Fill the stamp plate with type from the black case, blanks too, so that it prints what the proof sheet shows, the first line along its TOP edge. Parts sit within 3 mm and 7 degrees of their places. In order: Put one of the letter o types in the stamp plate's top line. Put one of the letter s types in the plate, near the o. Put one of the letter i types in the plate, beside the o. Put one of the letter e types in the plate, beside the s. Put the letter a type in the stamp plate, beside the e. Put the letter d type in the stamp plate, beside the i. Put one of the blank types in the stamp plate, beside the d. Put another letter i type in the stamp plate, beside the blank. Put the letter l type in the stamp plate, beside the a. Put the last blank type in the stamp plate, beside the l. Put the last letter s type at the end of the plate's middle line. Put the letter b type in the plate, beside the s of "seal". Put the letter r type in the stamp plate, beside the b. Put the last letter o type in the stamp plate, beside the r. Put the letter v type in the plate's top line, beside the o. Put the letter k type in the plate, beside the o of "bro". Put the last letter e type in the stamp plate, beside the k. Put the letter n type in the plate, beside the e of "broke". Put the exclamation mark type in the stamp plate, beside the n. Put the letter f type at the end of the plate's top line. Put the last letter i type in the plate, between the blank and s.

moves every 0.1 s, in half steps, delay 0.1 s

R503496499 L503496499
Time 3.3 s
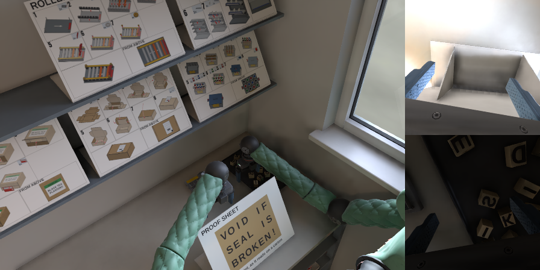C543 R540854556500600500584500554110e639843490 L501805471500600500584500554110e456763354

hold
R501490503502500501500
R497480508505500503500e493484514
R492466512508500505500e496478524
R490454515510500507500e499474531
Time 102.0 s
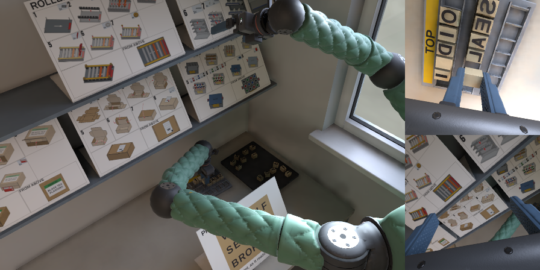C543 R513627495438551560578546542110e646668500 L486849545500600499555500416025e462739432

L502526501502500501500
L502522497
L502518497
L502510497
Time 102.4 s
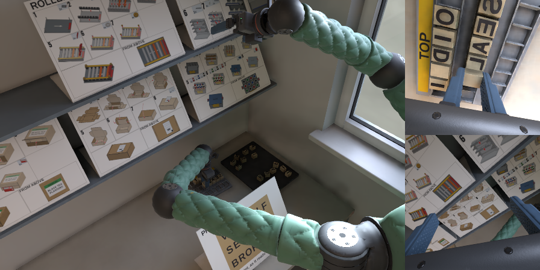C543 R513628496438551560578546542110e646668500 L485855545500600500555500416025e463742433

L502504497500500500511
hold
L503498500
hold
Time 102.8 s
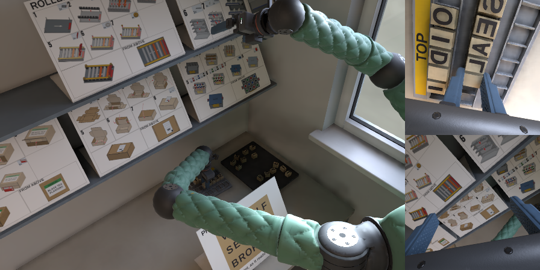C543 R513627496438551560578546542110e646668500 L485857545500600500555500416034e464743433

hold
hold
L502486497
L502476497
L506462499500504500500e505492513
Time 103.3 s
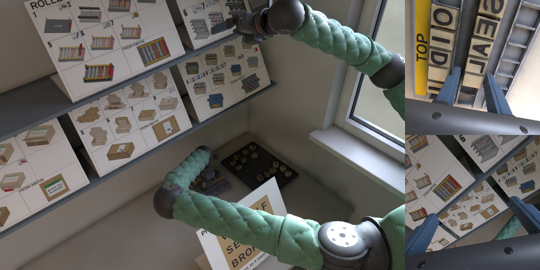C543 R513628496438551560578546542110e646668500 L485856545500600500555500416036e464743433

L516452501500510500500
L536446508500524500500
L556452514500540500500
L583460531500562500500e529496557
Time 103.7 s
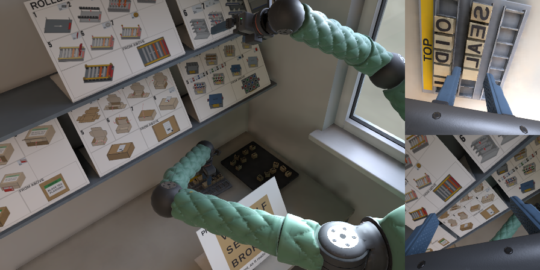C543 R513627495438551560578546542110e646668500 L489848546500600500547500412036e463739433

L602472546500578500500e540502572
L609482561499588502500e555510592
L605494570499592502500e565516596
L603502584500596500500e576524601
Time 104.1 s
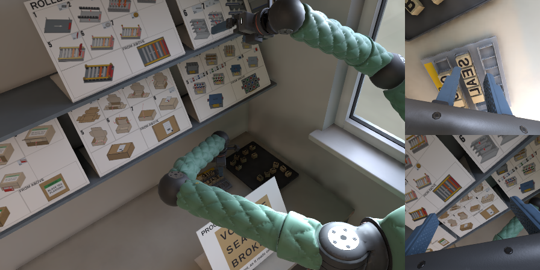C543 R513627496438551560578546542110e646668499 L508842556500600500496500400036e469738445

L594508590500594500500e586530604
L581514590500588500500e591534597
L572518592501586498500e598538597
L556522578503572500500
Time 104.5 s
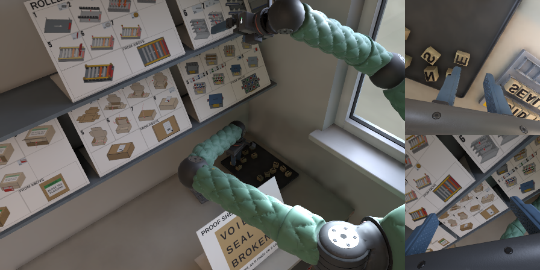C543 R513627496438551560578546542110e646668499 L526844572500600499439499420036e485741465

L539520559502554501500
L522516532502530501500
L511508515502514501500
L502502504502506501500
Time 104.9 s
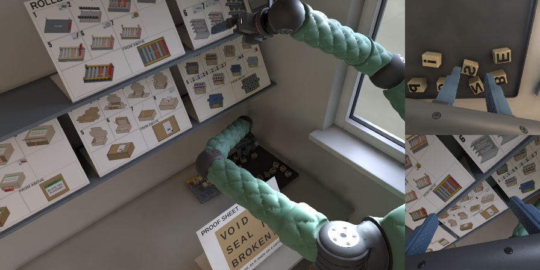C543 R513627496438551560578546542110e645668499 L537850588500600499409500459036e498746476

hold
hold
hold
L502510497
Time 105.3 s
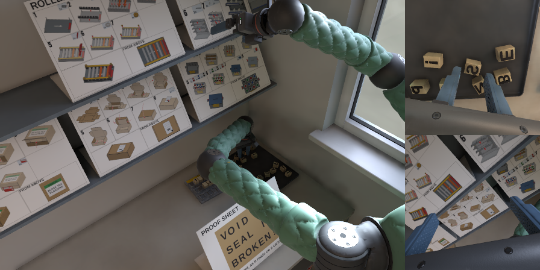C543 R513627495438551560578546542110e645668499 L537850589500600500408500461036e499747477

L502524497
L502530497
L501526498
L501520496e526524515
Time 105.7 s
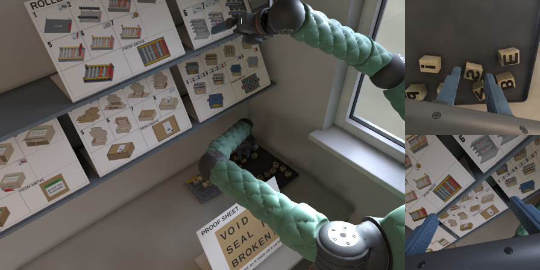C543 R513627496438551560578546542110e645668499 L537854589500600500408500461036e500750477

L502512497500500500464
hold
hold
hold
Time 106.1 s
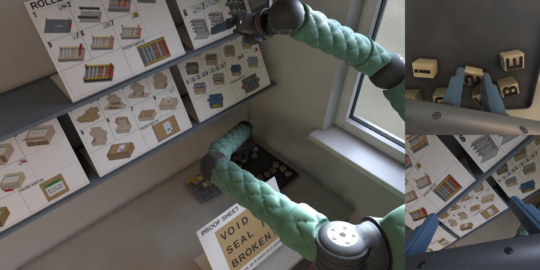C543 R513627495438551560578546542110e645668499 L537858589500600500408500461025e501751478

hold
hold
hold
L502488497
L502476497
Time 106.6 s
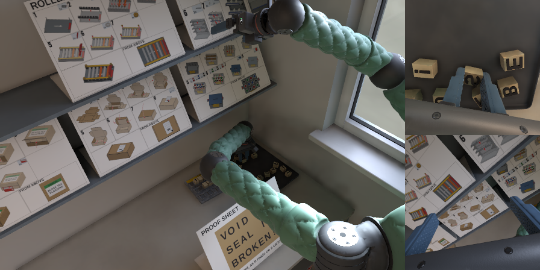C543 R513627496438551560578546542110e645668499 L537858589500600500408500461025e501751478

L501460498
L501448496500498500500
L494442484500490500500
L483444469500478500500e479478488
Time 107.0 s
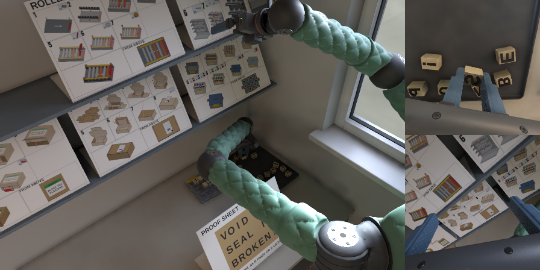C543 R513627496438551560578546542110e645668499 L536850589500600500408500460025e499748477

L466456447500462500500e459478464
L448468427500446500500e445486449
L429484406498428499500e433492431
L417492398498418499500e432496423
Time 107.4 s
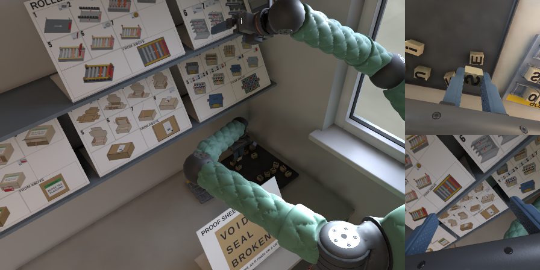C543 R513628495438551560578546542110e645668499 L528843576500600501426500433025e487741467

L404496399500414500500e433498417
L401498404500414500500e441502420
L395500412498414499500e448506420
L392504420498416499500e457506426
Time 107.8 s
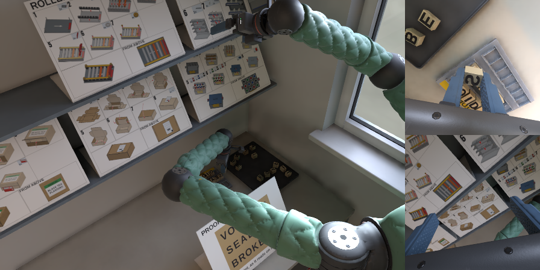C543 R513628495438551560578546542110e646668499 L507842556500600501481501402025e470738447

L393508430499418502500e465508432
L394510439499422502500e472510442
L411512453500438500500e483510461
L432512468500454500500e493508483
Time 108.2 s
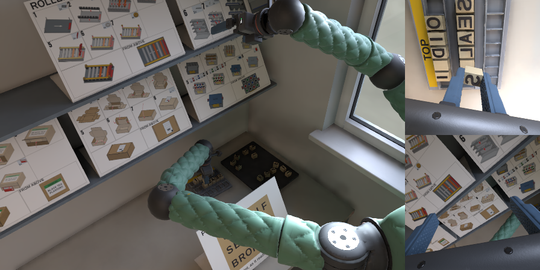C543 R513627496438551560578546542110e646668499 L483845542500600500539500408025e461738429

L462510481499472502500e501512498
L484504491499486502500
L497500498500494500500
L502498497
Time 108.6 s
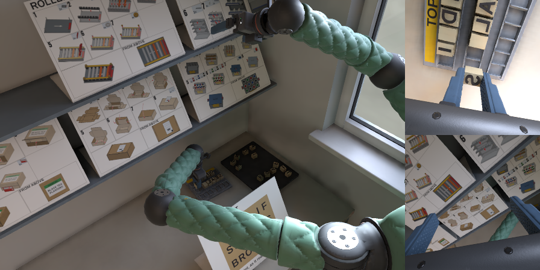C543 R513627496438551560578546542110e646668500 L475848539500600500555500416025e459738424

hold
hold
L501508498
L500520500
